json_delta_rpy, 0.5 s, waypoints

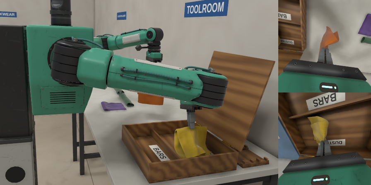R 579 -75 968, 1 -24 -97, 0 97 -24, 3. L 522 272 1130, 0 0 -100, 0 100 0, 3. Base. Camera 26 -1032 1378, 30 92 -24, 95 -30 4

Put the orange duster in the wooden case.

{"right": {"position": {"x": 0.1, "y": 82.3, "z": -56.3}, "rotation": {"roll": -0.3, "pitch": -0.4, "yaw": 0.1}}, "left": {"position": {"x": 0.0, "y": 0.1, "z": 0.1}}, "base": {"forward": 0.2, "left": -0.1, "turn_left": 0.0}}
